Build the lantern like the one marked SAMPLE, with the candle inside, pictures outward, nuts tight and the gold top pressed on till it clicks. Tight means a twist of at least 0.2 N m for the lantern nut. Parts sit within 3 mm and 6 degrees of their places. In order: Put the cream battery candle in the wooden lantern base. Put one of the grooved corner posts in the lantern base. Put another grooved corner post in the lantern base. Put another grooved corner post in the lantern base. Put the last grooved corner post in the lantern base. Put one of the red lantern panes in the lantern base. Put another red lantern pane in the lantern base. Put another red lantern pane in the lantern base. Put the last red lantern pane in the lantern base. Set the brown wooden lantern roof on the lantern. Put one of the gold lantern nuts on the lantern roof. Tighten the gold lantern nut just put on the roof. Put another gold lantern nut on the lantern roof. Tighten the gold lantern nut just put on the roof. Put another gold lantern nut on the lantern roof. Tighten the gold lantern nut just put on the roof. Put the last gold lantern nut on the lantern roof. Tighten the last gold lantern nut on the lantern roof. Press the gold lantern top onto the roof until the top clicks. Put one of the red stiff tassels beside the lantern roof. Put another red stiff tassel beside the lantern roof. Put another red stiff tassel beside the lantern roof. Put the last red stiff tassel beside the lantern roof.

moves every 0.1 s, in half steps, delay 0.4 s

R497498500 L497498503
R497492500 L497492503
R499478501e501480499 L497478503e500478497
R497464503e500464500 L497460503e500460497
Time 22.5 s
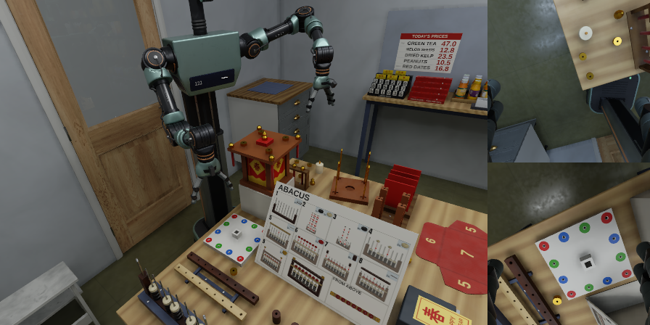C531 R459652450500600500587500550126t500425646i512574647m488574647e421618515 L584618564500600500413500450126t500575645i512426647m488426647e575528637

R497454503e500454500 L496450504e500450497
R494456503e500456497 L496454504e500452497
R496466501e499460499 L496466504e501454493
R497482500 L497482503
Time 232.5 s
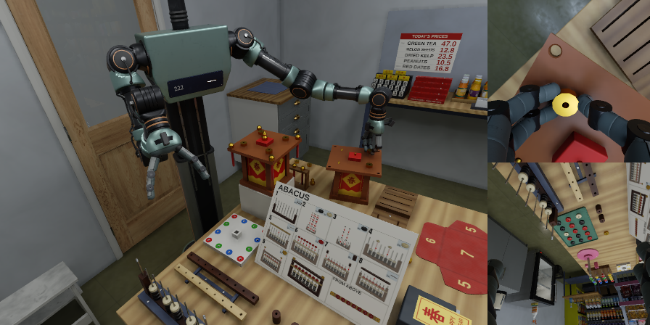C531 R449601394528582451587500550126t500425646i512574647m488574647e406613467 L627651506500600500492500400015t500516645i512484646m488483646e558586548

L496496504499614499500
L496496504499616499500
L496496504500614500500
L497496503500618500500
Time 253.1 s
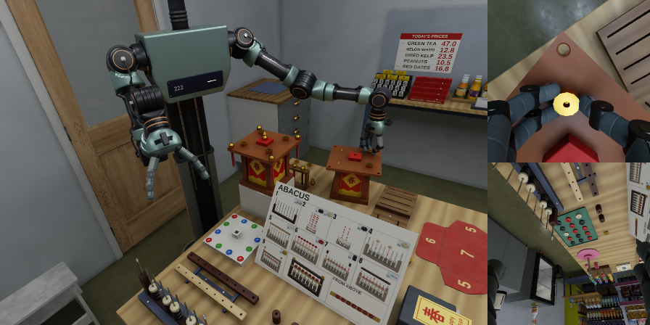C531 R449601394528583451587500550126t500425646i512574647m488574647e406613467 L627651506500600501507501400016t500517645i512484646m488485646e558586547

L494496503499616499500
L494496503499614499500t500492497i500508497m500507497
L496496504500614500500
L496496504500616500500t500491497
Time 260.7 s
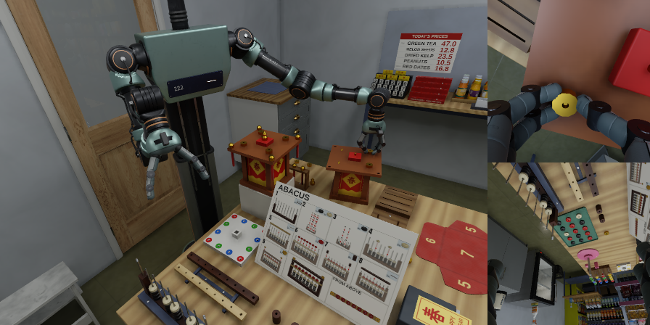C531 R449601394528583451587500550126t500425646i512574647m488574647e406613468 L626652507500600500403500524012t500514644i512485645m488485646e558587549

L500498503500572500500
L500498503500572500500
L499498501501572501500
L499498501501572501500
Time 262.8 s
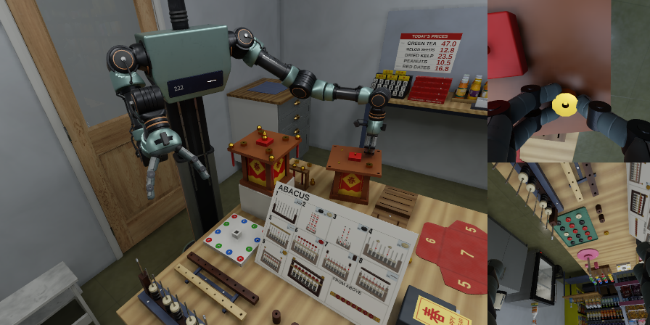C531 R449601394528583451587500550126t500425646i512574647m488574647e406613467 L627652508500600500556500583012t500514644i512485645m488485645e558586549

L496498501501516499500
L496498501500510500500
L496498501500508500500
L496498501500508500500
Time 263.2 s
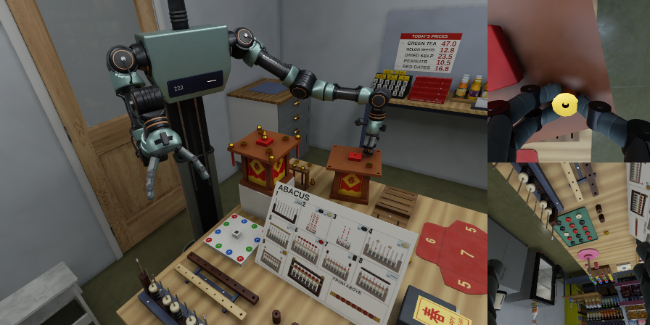C531 R449601394528583451587500550126t500425646i512574647m488574647e406613467 L627652507500600500569500572012t500514644i512485645m488486645e559586548

L496498501501508499500
L496498501500508500500
L496498501500508500500
L496498501500508500500
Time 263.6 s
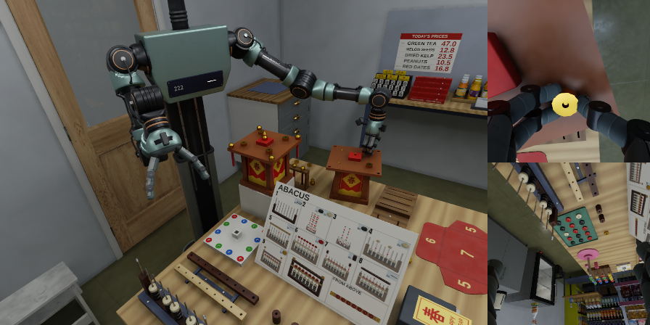C531 R449601394528583451587500550126t500425646i512574647m488574647e406613467 L627652507500600500575500566012t500514644i512485645m488486645e559585548

L496498501501510499500
L496498501501510499500
L496498501500508500500
L496498501500508500500
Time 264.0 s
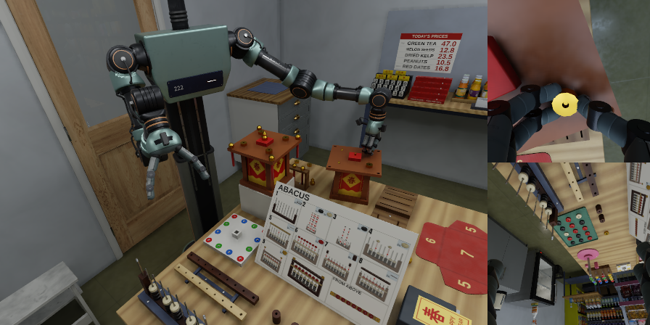C531 R449601394528583451587500550126t500425646i512574647m488574647e406613467 L627652507500600500578500563012t500514644i512485645m488486645e559585548

L496498501500508500500
L494498503499508499500
L494498503499508499500i500530485
L494498503501510499500
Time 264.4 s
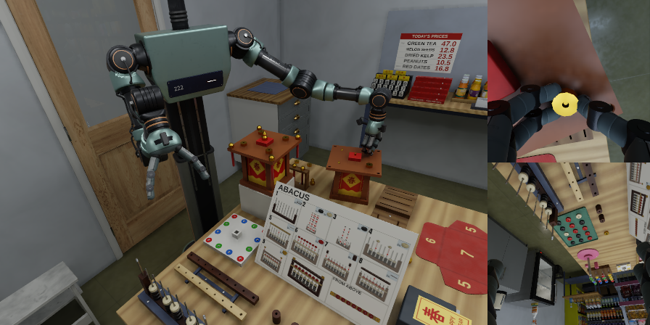C531 R449601394528583451587500550126t500425646i512574647m488574647e406613468 L627652507500600500581500559012t500514644i512485645m488486645e559585548

L496498501501510499500
L496496501500500500500
hold
hold
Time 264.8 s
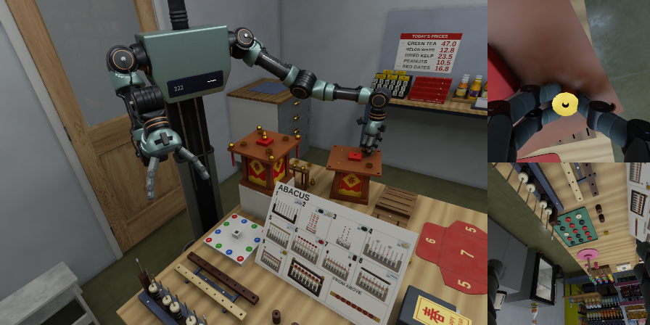C531 R449601394528583451587500550126t500425646i512574647m488574647e406613468 L627652507500600499583500555012t500514644i512485645m488486645e559586548

hold
hold
L494494503500492497500t500470482i500526487m500525488
L494492503501486499500t500486494i500512496m500511496
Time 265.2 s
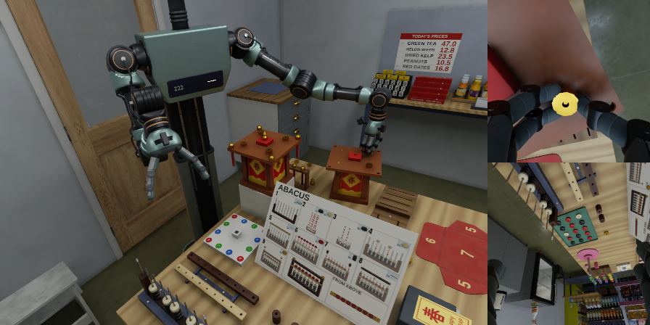C531 R449601394528583451587500550126t500425646i512574647m488574647e406613467 L627652507500600500584500555012t500514644i512485645m488486645e559585548

L496492504500488500500t500501500i500499500m500499500
Lt500502500i500498500m500499500
Lt500502500i500497500m500498500
Lt500503500i500497500m500497500
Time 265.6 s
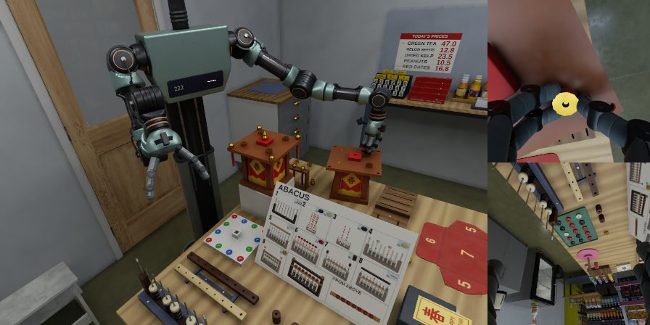C531 R449601394528583451587500550126t500425646i512574647m488574647e406613467 L627652507501600500581500558012t500515644i512485645m488486645e558586548

Lt500506500i500495500m500494500
Lt500506501m500493500
Lm500494500
L497492500t500504501i500497500
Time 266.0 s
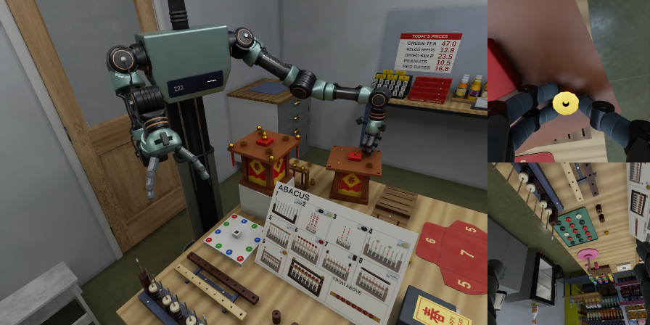C531 R449601394528583451587500550126t500425646i512574647m488574647e406613467 L627651507500600500579500561019t500518644i512481646m488482646e559586549

L494478500m500499500
L493468507500496500500
L489468525500488500500
L482474549500474500500
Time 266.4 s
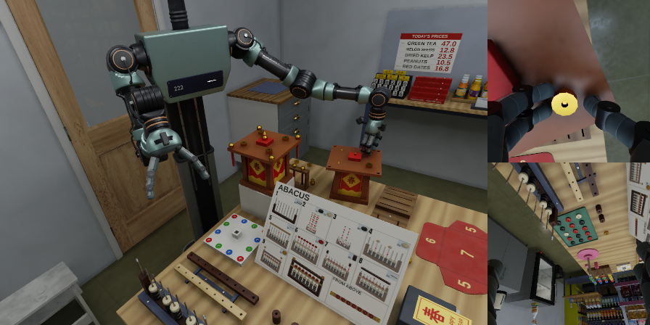C531 R449601394528583451587500550126t500425646i512574647m488574647e406613468 L627651508500600500579500561030t500524645i512477646m488476646e559586549

L470484581499458501500
L462494600500446503500
L459508600499442504500
L460520593497442503500
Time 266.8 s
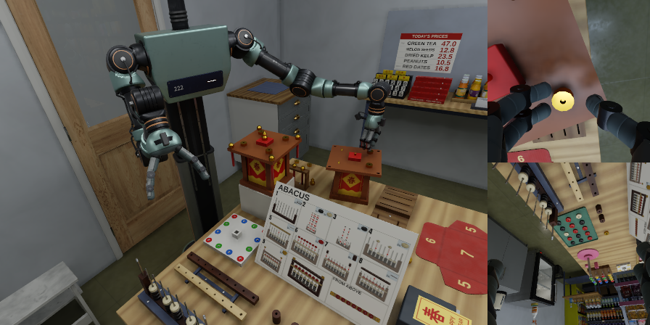C531 R449601394528583451587500550126t500425646i512574647m488574647e406613467 L626646511500600500576500565034t500526645i512475646m488475646e559585553

L455536588500438503500
L449548579500434503500
L440562576500428503500
L432572571500424503500
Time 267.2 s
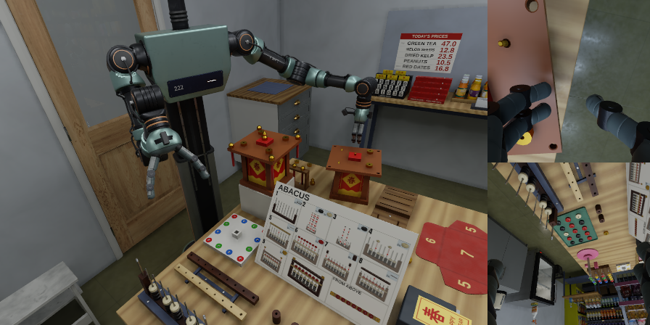C531 R449600395528582451586500550126t500425646i512574647m488574647e406613467 L619647530499600499546501589034t500526645i512475646m488475646e559580578

L418578562500420503500
L407576551501416501500
L400572541501416499500
L397566532501418499500
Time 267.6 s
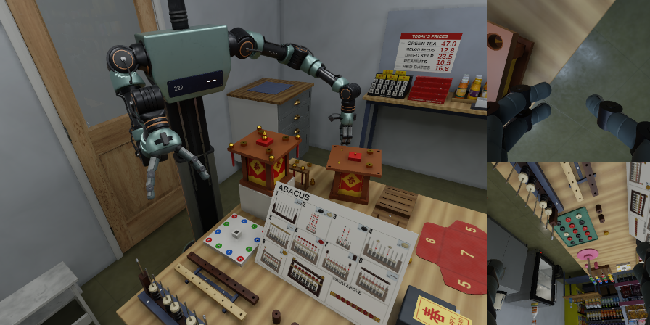C531 R449601394528583451587500550126t500425646i512574647m488574647e406613467 L608658546498600499499501600034t500526645i512475646m488475646e558565595

L404558525501426499500
L419552518503438497500
L442544513503456497500
L465538507501472499500
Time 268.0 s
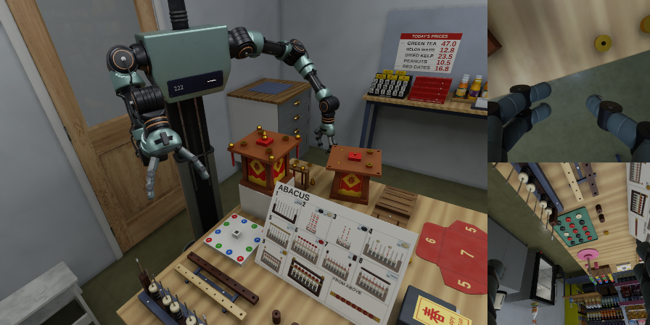C531 R449601394528583451587500550126t500425646i512574647m488574647e406613467 L589675556499600498443501582034t500526645i512475646m488475646e556561602

L484526504500486500500
L493512501
hold
hold
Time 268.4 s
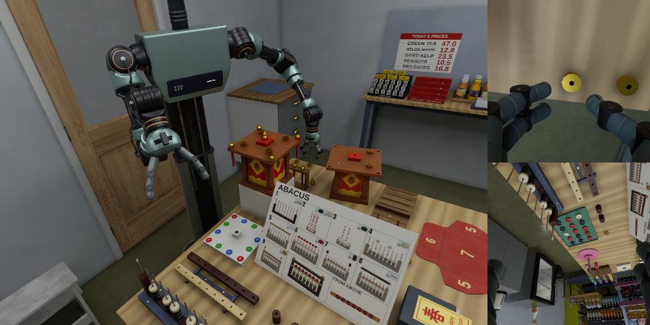C531 R449601394528583451587500550126t500425646i512574647m488574647e406613467 L574686559501600500416501553034t500526645i512475646m488475646e545571609

hold
hold
hold
L499498501
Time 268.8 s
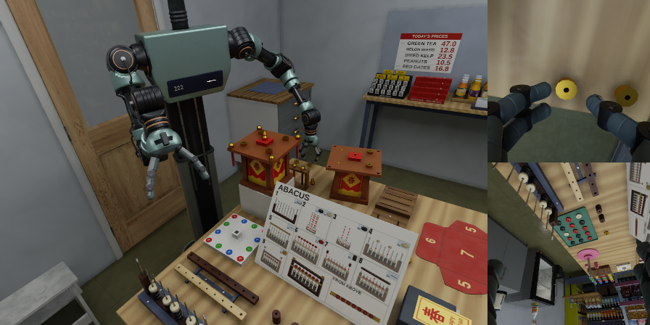C531 R449601394528583451587500550126t500425646i512574647m488574647e406613467 L573688559500600500414501550034t500526645i512475646m488475646e540577609

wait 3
L499506499
L497516497
L496522499
L497524500501500501500t500496500i500503500m500504500
L497520500t500495500i500504500
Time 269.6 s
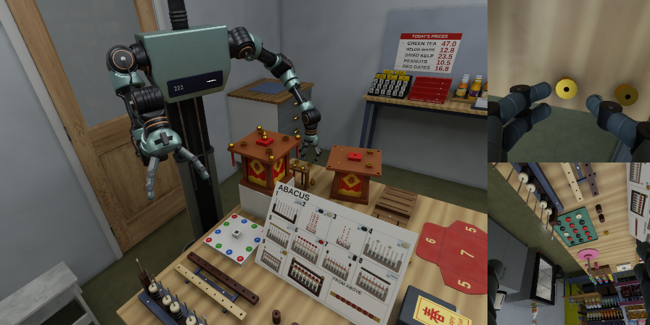C531 R449601394528583451587500550126t500425646i512574647m488574647e406613467 L573689559500600500414501550034t500526645i512475646m488475646e540578609

L497518500t500495500m500504500
Lt500495500i500504500m500504500
Lt500495500i500504500m500504500
Lt500495500i500504500m500504500
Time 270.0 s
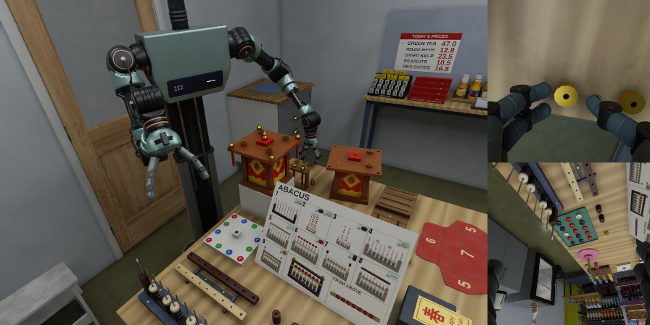C531 R449601394528583451587500550126t500425646i512574647m488574647e406613467 L573693559500600500414500550033t500525645i512476646m488476646e536583608

L499498501t500495500i500504500m500504500
Lt500501500i500504500m500499500
Lt500496498i500502499m500503499
Lt500492497i500504499m500506498
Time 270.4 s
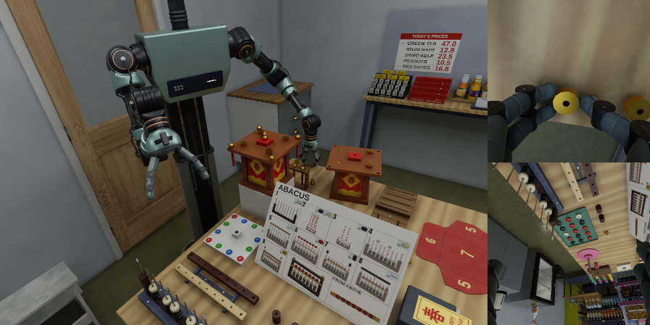C531 R449601394528583451587500550126t500425646i512574647m488574647e406613467 L573696559500600500414499550020t500518646i512481646m488481646e534586606

L497498500t500491497
hold
Li500505498m500507498
hold
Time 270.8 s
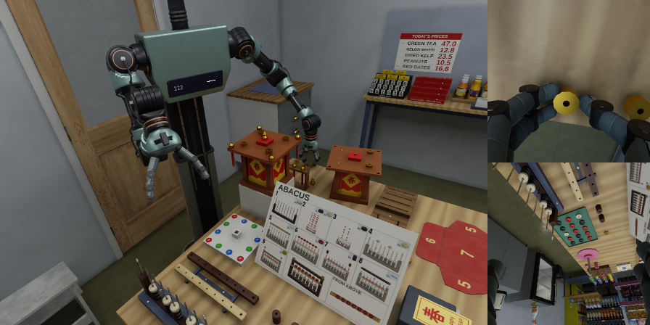C531 R449601394528583451587500550126t500425646i512574647m488574647e406613467 L573696559500600500414500550019t500518646i512483646m488481647e535586606

L497494500499498499500t500493497i500506498
L499480499499496499500t500492497
L500460497501488499500
L504442484501464499500m500507498
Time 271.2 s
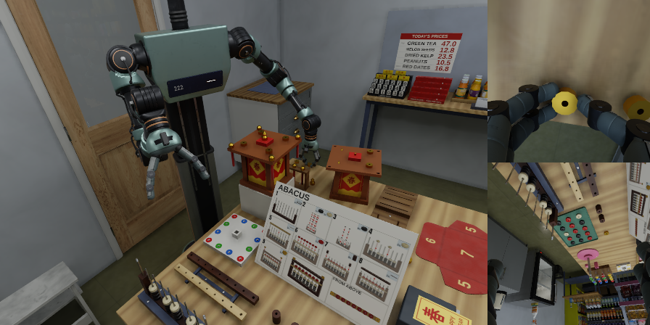C531 R449601394528583451587500550126t500425646i512574647m488574647e406613467 L573696559500600500414500550016t500516645i512482646m488482646e534586606

L510430467500438497500
L514426458501420496500i500506498
L514426455503412497500t500490496i500507497m500508497
L516426453504408496500
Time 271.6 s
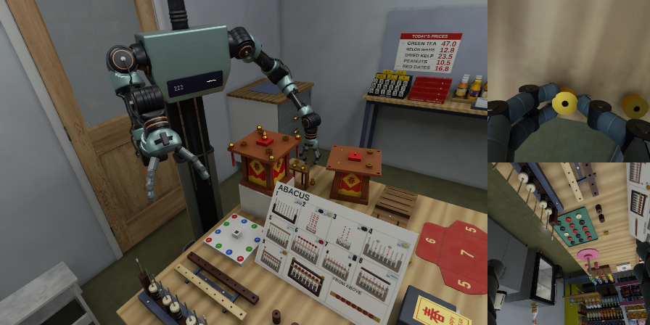C531 R449601394528582451587500550126t500425646i512574647m488574647e406613467 L573691558501600501410500544016t500516645i512483646m488482646e539579608

L516422451504404496500i500507498
L514420449504402496500
L516420448506400497500
L520420446504398499500
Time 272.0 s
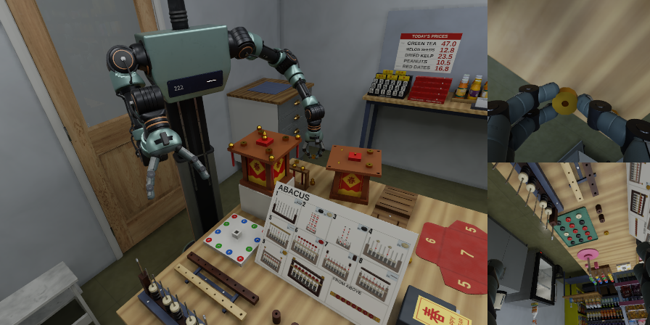C531 R449601394528582451587500550126t500425646i512574647m488574647e406613467 L576678551502600502400502497016t500515645i512483646m488483646e548570606

L528418443501396499500
L540428444497404497500
L555440439493408496500
L560462444492420494500
